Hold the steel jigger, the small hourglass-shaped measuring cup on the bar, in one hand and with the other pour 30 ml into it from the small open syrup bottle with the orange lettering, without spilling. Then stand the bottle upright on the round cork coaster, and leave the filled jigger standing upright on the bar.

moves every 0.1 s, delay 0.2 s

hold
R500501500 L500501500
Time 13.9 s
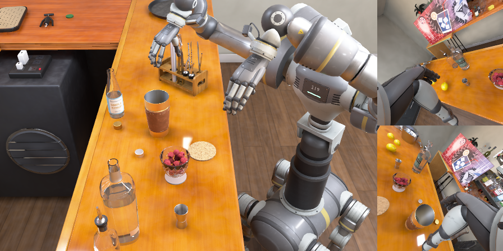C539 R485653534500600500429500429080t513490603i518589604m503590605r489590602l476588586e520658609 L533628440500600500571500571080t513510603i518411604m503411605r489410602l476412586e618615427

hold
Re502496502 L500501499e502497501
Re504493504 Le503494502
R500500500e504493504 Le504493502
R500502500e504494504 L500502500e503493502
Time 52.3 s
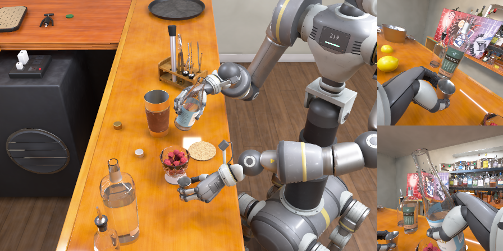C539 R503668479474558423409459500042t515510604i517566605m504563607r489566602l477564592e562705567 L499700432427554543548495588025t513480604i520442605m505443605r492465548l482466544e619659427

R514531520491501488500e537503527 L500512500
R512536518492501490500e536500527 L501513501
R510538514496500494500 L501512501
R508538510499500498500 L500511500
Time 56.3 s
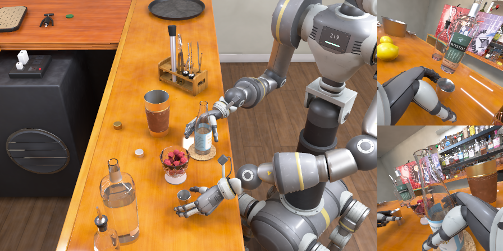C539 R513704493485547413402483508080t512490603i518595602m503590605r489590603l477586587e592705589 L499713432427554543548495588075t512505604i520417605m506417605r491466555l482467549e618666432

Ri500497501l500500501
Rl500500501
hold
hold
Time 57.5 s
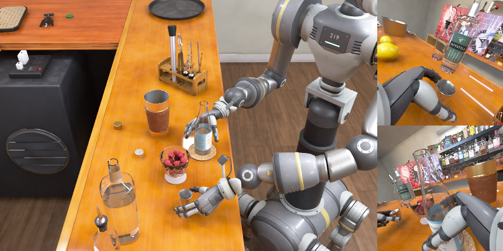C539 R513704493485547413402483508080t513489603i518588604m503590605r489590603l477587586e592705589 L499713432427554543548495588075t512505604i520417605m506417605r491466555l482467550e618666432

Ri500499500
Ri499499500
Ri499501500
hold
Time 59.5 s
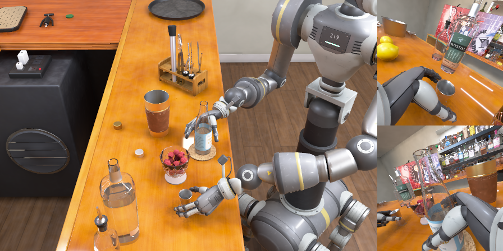C539 R513704493485547413402483508080t513489603i518589604m503590605r489590603l477587586e592705589 L499713432427554543548495588075t512505604i520417605m506417605r491466555l482467550e618666432

Ri500502500
hold
hold
hold
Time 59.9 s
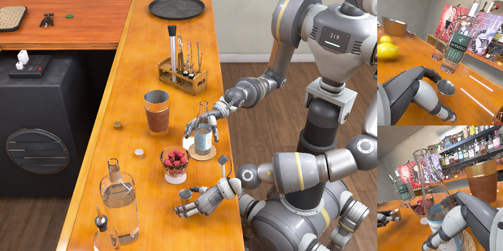C539 R513704493485547413402483508080t513489603i518588604m503590605r489590603l477587586e592705589 L499713432427554543548495588075t512505604i520417605m506417605r491466555l482467550e618666432

hold
hold
R501500501 L501499500
R501499506 L502497499
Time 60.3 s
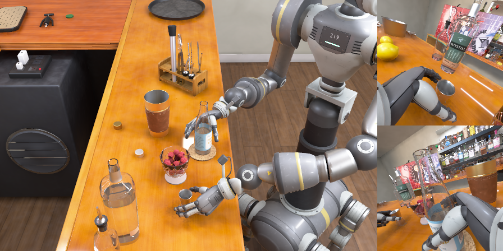C539 R513704493485547413402483508080t513489603i518589604m503590605r489590603l477587586e592705589 L499713432427554543548495588075t512505604i520417605m506417605r491466555l482467550e618666432

R502497511 L504493498
R503495517 L505489497
R504493521 L507486496
R504489525 L510482495
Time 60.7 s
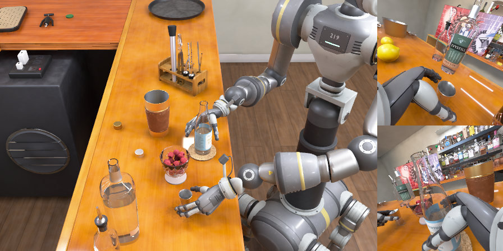C539 R514704496485547413402483508080t513489603i518589604m503590605r489590603l477587586e592704591 L500711432427554543548495588075t512505604i520417605m506417605r491466555l482467550e619666431

R505485527 L512477494e513482483
R505482528 L512474492e513480483
R504481525 L512474492e513482485
R503483520 L511477494
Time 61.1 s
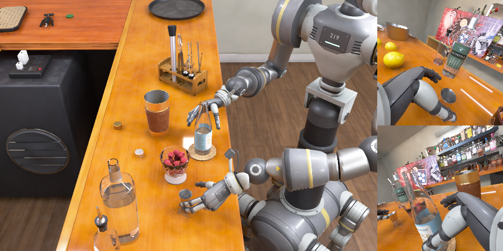C539 R516699506485547413402483508080t513489603i518589604m503590605r489590603l477588586e594699602 L504703429427554543548495588075t512505604i520417605m506417605r491466555l482467550e623661425

R503485516 L509480495
R502488512 L506485496
R501492508 L504490498
R500496503 L502495498
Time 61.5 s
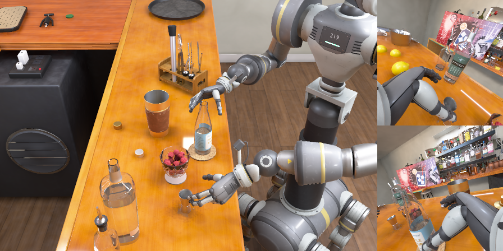C539 R517691516485547413402483508080t513489603i518589604m503590605r489590603l477588586e595693612 L509693426427554543548495588075t512505604i520417605m506417605r491466555l482467550e629654420

hold
L500500500
R500500500
hold
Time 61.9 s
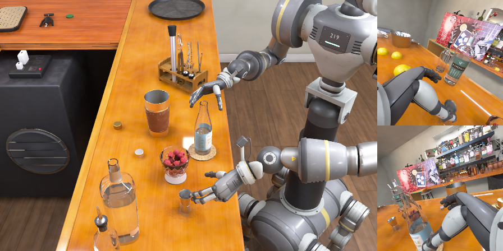C539 R518689518485547413402483508080t513489603i518589604m503590605r489590603l477588586e595691614 L510690426427554543548495588075t512505604i520417605m506417605r491466555l482467550e630652419

hold
hold
hold
hold
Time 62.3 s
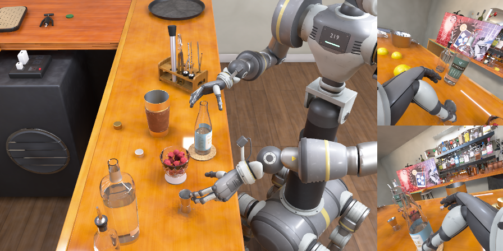C539 R518689518485547413402483508080t513489603i518589604m503590605r489590603l477588586e595691614 L510690426427554543548495588075t512505604i520417605m506417605r491466555l482467550e630652419

hold
hold
hold
hold
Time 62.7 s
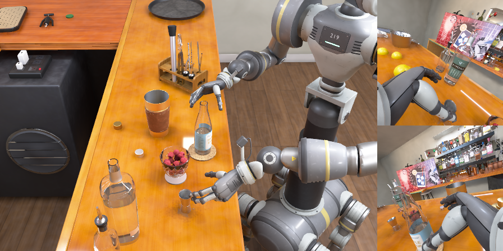C539 R518689518485547413402483508080t513489603i518589604m503590605r489590603l477588586e595691614 L510690426427554543548495588075t512505604i520417605m506417605r491466555l482467550e630652419

hold
hold
hold
hold
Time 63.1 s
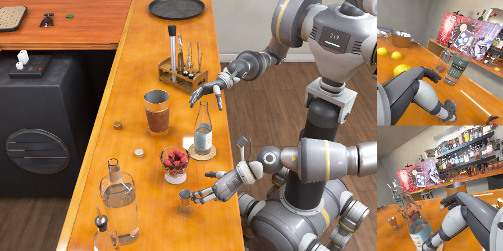C539 R518689518485547413402483508080t513489603i518589604m503590605r489590603l477588586e595691614 L510690426427554543548495588075t512505604i520417605m506417605r491466555l482467550e630652419

hold
hold
hold
hold
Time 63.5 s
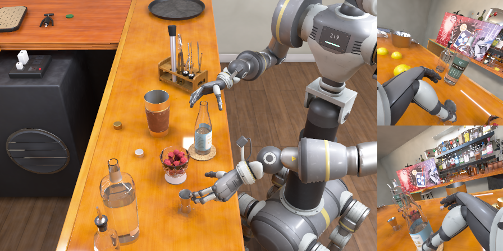C539 R517689518485547413402483508080t513489603i518589604m503590605r489590603l477588586e595691614 L510690426427554543548495588075t512505604i520417605m506417605r491466555l482467550e630652419

hold
hold
hold
hold
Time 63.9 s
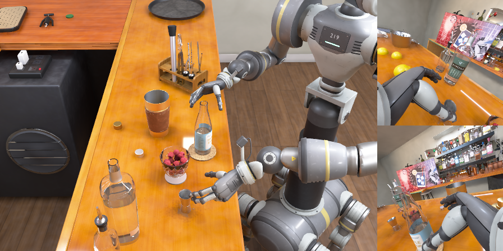C539 R517689518485547413402483508080t513489603i518589604m503590605r489590603l477588586e595691614 L510690426427554543548495588075t512505604i520417605m506417605r491466555l482467550e630652419

hold
hold
hold
hold
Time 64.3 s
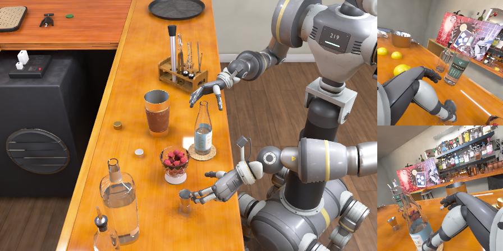C539 R517689518485547413402483508080t513489603i518589604m503590605r489590603l477588586e595691614 L510690426427554543548495588075t512505604i520417605m506417605r491466555l482467550e630652419

hold
hold
hold
hold
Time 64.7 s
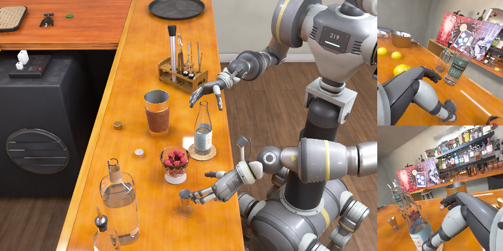C539 R517689518485547413402483508080t513489603i518589604m503590605r489590603l477588586e595691614 L510690426427554543548495588075t512505604i520417605m506417605r491466555l482467550e630652419

hold
hold
hold
hold
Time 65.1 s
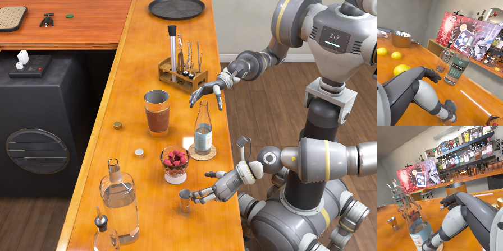C539 R517689518485547413402483508080t513489603i518589604m503590605r489590603l477588586e595691614 L510690426427554543548495588075t512505604i520417605m506417605r491466555l482467550e630652419

hold
hold
hold
hold
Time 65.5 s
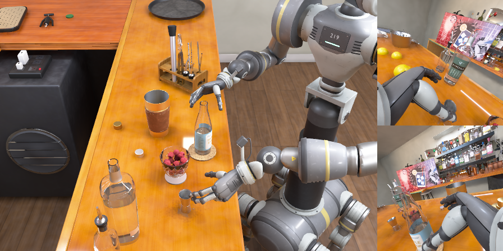C539 R517689518485547413402483508080t513489603i518589604m503590605r489590603l477588586e595691614 L510690426427554543548495588075t512505604i520417605m506417605r491466555l482467550e630652419

hold
hold
hold
hold
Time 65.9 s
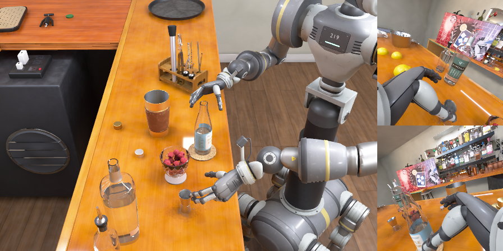C539 R517689518485547413402483508080t513489603i518589604m503590605r489590603l477588586e595691614 L510690426427554543548495588075t512505604i520417605m506417605r491466555l482467550e630652419

hold
hold
hold
hold
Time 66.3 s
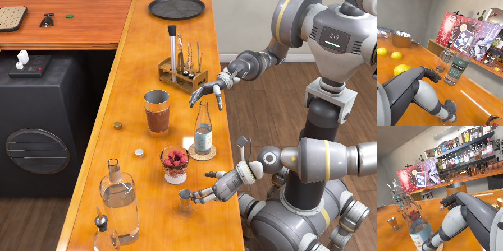C539 R517689518485547413402483508080t513489603i518589604m503590605r489590603l477588586e595691614 L510690426427554543548495588075t512505604i520417605m506417605r491466555l482467550e630652419

hold
hold
hold
hold
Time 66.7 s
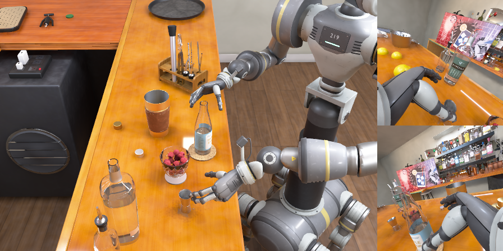C539 R517689518485547413402483508080t513489603i518589604m503590605r489590603l477588586e595691614 L510690426427554543548495588075t512505604i520417605m506417605r491466555l482467550e630652419

hold
hold
hold
hold
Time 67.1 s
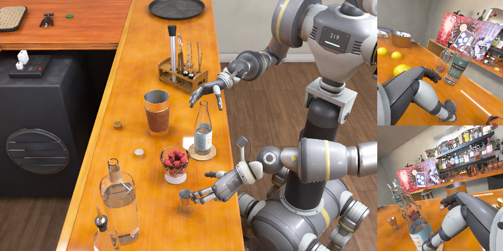C539 R517689518485547413402483508080t513489603i518589604m503590605r489590603l477588586e595691614 L510690426427554543548495588075t512505604i520417605m506417605r491466555l482467550e630652419

hold
hold
hold
hold
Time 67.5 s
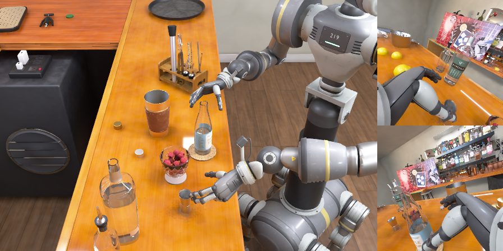C539 R517689518485547413402483508080t513489603i518589604m503590605r489590603l477588586e595691614 L510690426427554543548495588075t512505604i520417605m506417605r491466555l482467550e630652419

hold
hold
hold
hold
